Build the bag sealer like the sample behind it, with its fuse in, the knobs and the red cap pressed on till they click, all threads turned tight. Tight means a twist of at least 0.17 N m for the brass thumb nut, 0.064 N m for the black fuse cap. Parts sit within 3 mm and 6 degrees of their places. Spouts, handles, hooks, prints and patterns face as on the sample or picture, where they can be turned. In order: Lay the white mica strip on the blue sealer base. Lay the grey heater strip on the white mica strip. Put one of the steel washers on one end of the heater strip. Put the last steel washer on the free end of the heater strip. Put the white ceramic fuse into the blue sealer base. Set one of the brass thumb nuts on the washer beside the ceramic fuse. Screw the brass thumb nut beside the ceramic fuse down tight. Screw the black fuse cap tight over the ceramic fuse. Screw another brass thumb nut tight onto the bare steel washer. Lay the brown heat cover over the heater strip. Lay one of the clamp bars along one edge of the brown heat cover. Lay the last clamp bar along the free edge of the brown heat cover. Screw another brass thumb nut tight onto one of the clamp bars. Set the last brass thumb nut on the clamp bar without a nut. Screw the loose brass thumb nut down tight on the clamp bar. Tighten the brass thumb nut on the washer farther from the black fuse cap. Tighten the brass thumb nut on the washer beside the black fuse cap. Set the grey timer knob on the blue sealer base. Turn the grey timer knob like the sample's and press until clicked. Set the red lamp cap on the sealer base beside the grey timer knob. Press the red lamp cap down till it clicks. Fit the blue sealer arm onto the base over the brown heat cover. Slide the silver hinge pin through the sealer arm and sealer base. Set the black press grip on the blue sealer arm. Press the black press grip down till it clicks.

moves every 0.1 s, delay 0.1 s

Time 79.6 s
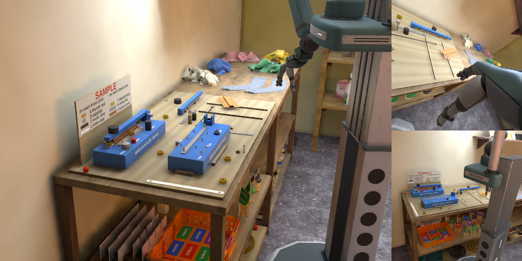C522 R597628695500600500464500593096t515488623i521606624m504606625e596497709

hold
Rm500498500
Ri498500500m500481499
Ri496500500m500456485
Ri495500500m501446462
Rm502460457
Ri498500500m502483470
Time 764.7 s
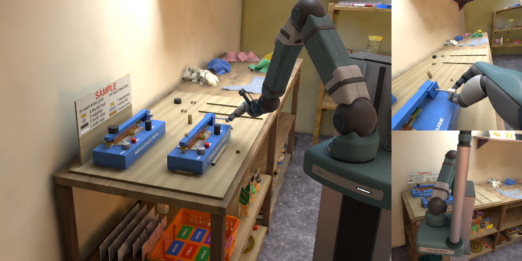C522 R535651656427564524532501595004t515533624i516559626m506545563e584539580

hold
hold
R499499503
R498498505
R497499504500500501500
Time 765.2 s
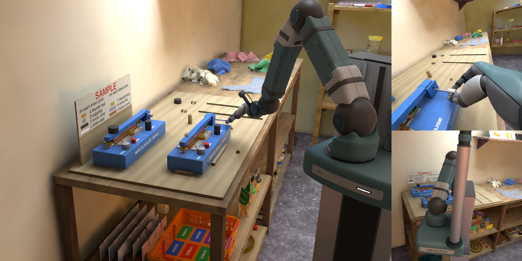C522 R535651656427564524532500595004t515533624i516559626m506545563e584540582

hold
R498500501
R497499501
R497499501
R497499501
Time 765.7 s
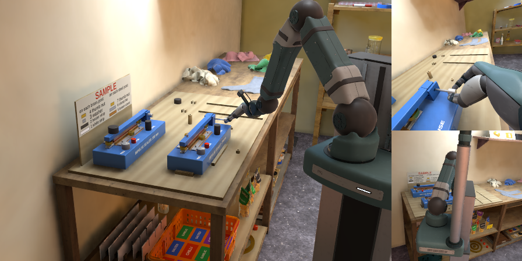C522 R534651657427564524532501595004t515533624i516559626m506545563e583540582

Rt503509498i501491497
hold
hold
R500500500
R502500499
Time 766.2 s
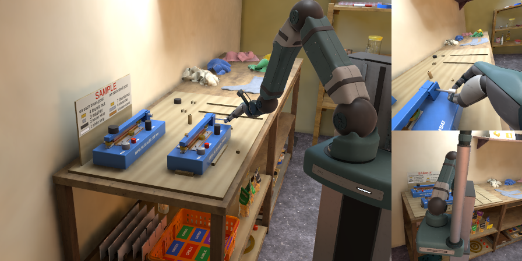C522 R534651657427564524532501595004t515533624i516559626m506545563e583540582

R502499498
R501499498
hold
R499500500
R498500500
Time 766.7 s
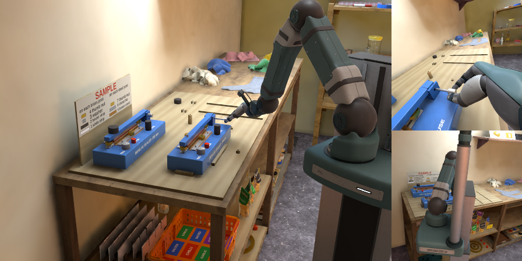C522 R534650657427563524532501595004t516533624i516559626m506545563e583540582

R497500500
R497500501500499500500
R497500501
hold
hold
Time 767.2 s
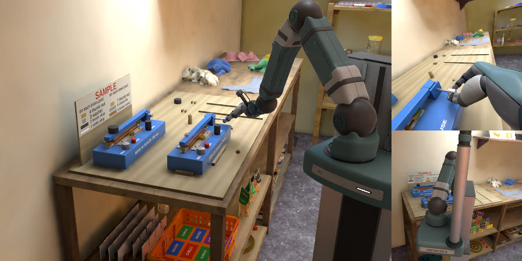C522 R533651657426564524531501595004t516533624i516559626m506545563e583540582

hold
R499500500498501501500
R497500500494503503500
R495500501493503503500
R495500501495502502500
R495500501497501501500
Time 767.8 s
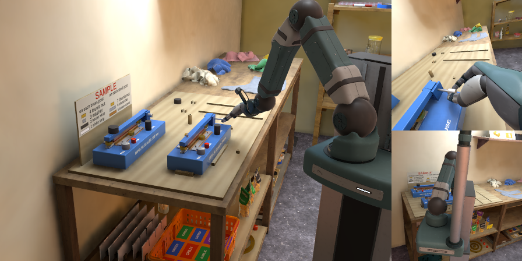C522 R531651657425563521534509594004t516533624i516559626m506545563e583540581

R494500502
R494500502499500501500
R495500502
R495500502499500500500
R495500502498500500500
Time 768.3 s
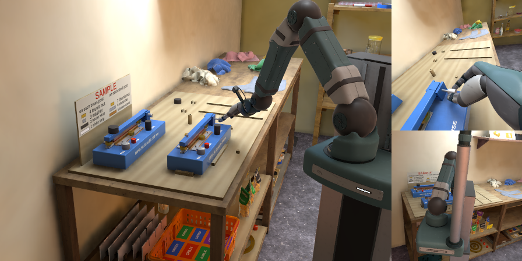C522 R528651658424562520534512593004t516533624i516559626m506545563e582541581

R495499502
R495499502499500501500
R495500502499500501500
R495500502
R495500502499500500500
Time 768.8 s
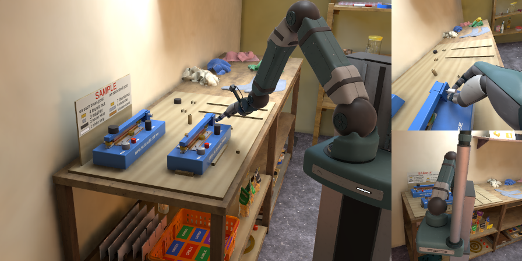C522 R525651659424562518534514593004t516533624i516559626m506545563e581541581

R495500502498500500500
R496500502
hold
R499500500
hold
hold
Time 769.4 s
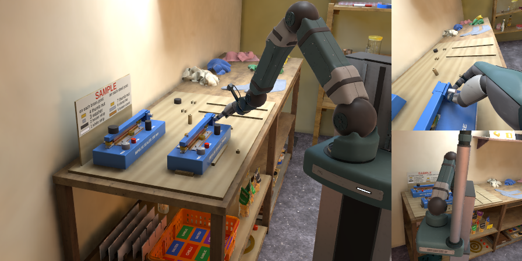C522 R524651660424562517534516593004t516533624i516559626m506545563e580542582

Rt501504499i501496499
Rt500499500i500499500
Rt500498500i500502500
Rt500496500i499504500
Rt500493500i499508500m500500502
Rt500495500m500498506
Rt500498500i500504500m500499504
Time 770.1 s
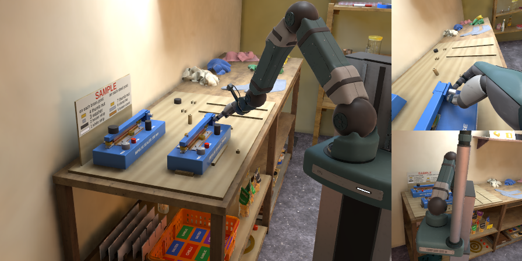C522 R523651660424562517534516593011t515528624i515564626m506545563e580542582

Rm500499506
Rm500500505
Rm500500505
R502500499m500500502
R505500498500501500500m500500502
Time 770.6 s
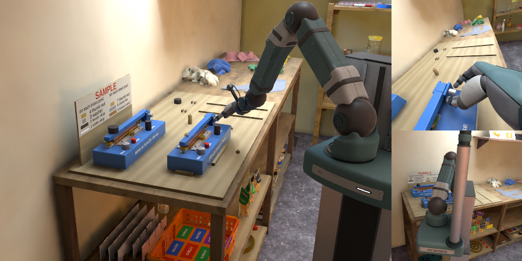C522 R523651660424562517534516593015t515526624i515568626m507543572e580542582

R509499497
R513500495500502500500
R512500495
hold
R502500500
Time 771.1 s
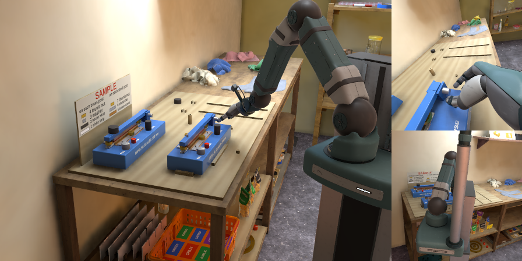C522 R528651658424562519536516592015t515526624i515568626m507543574e582540581

hold
hold
R500495499
R500489499
R500478500
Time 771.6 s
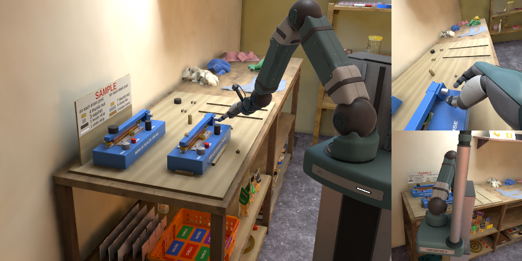C522 R529649658424562519536516592015t515526624i515568626m507543574e582540580

R500470500
R500470500
R500475500
R500486500
R500495500
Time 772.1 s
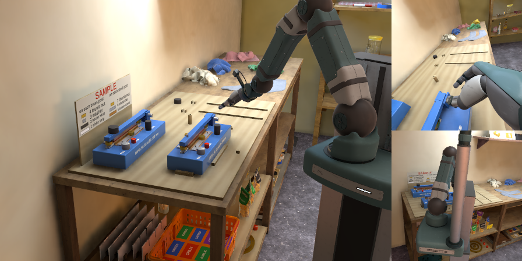C522 R529636658424562519536516592014t515526624i515568626m507543574e586533573

hold
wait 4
R499501499
hold
hold
hold
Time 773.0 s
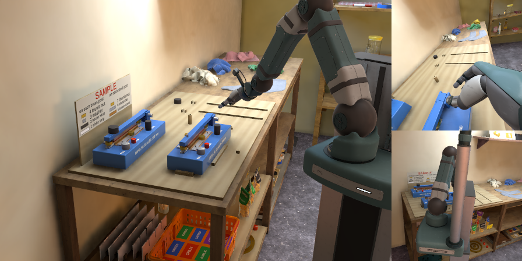C522 R528636658424562519536516592014t515526624i515568626m507543574e587532572

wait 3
B500500504
B500500513
B500500528
B500500543
R499500499 B500500555
B500500564
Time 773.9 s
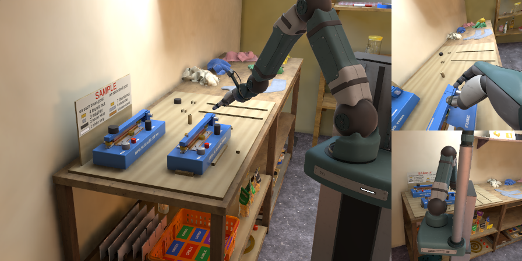C522 R520636651423562513529516594014t515526624i515568626m507543574e584532570

B500500571
B500500575
B500500576
B500500572
B500500566
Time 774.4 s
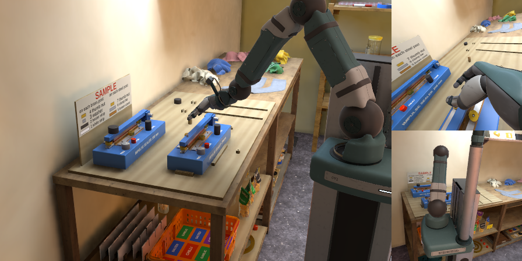C522 R495636621422562493504516599014t515526624i515568626m507543574e578532559

B500500557
B500500546
B500500534
R500499500 B500500519
R500499501
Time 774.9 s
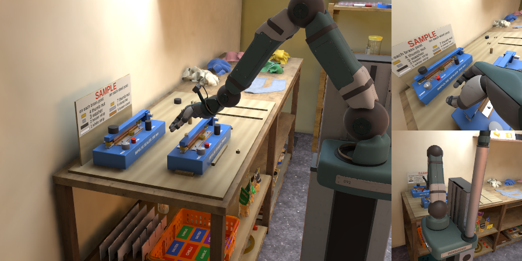C522 R481636594425562478485516597014t515526624i515568626m507543574e575532550

R500500501
hold
hold
hold
R499500484500497500500
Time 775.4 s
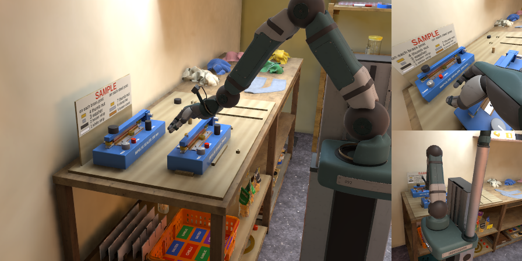C522 R481636593425562477484516597014t515526624i515568626m507543574e575532550

R498500467500494500500
R497500454500492500500
R497500449500491500500
R496500445500490500500
R496500444500489500500
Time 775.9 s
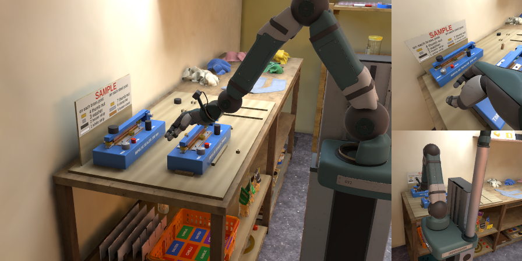C522 R480636574428562468472516595014t515526624i515568626m507543574e575530544

R496500443500489500500
R495500443499489500500
R495500443499489500500
R496500443500488500500
R496500443500488500500
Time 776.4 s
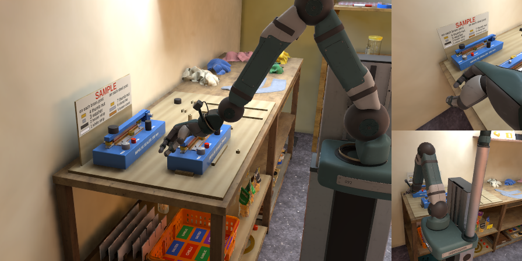C522 R478636544436562455454516587014t515526624i515568626m507543574e575528535

R496499442500488500500
R495499443500488500500
R496500443499489500500
R496500443499489500500
R496500443500488500500
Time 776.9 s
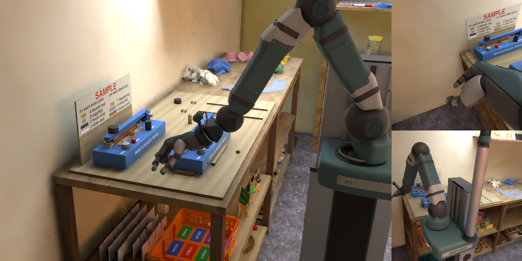C522 R477636515447562442437516576014t515526624i515568626m507543574e574528526

R496500443500488500500
R496500443500489500500
R497500444499489500500
R497499445499490500500
R497499452500491500500
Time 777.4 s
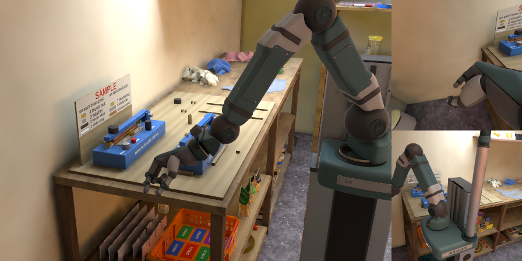C522 R475636486460562433423516561014t515526624i515568626m507543574e572530516

R498500462500493500500
R500500478500496500500
R500500491
hold
hold
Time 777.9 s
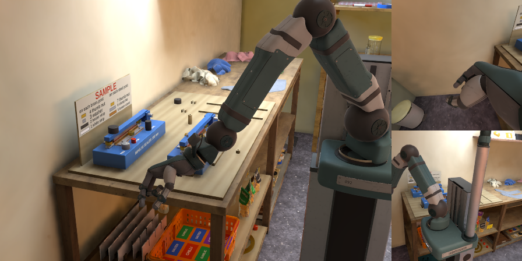C522 R474636472466562430418516554014t515526624i515568626m507543574e570532511

hold
B496500500
B489500500
B480500500
B472500500
B464500499
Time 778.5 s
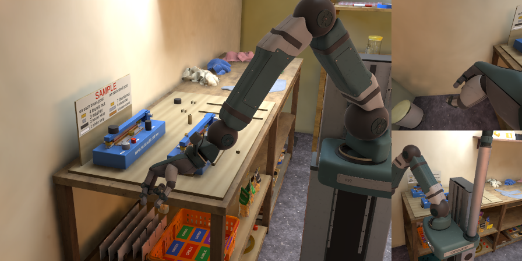C522 R475636476466562430418516554014t515526624i515568626m507543574e571532515

B458500499
B451500499
B446500499
B440500499
B435500499
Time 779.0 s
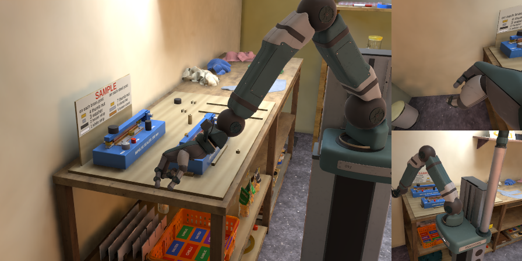C522 R483636499466562430418516555014t515526624i515568626m507543574e579532537

B432500499
B429500499
B428500499
B427500498
B426500498
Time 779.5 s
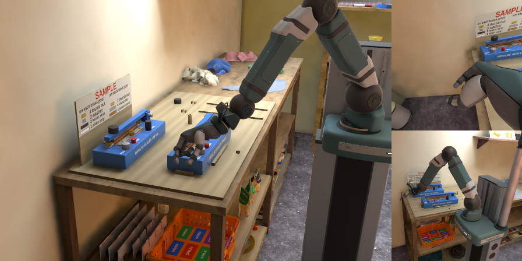C522 R494636534465562430418516555014t515526624i515568626m507543574e590532572

B428500499
B430500499
B434500499
B437500499
B442500499
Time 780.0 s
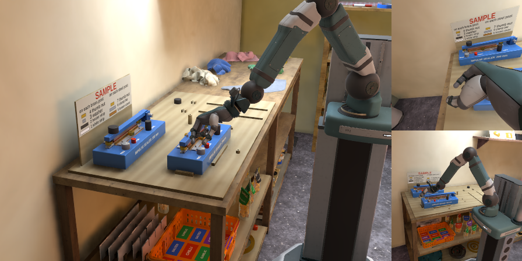C522 R505636570465562430418516555014t515526624i515568626m507543574e601532608

B447500499
B454500499
B460500499
B468500499
B475500500
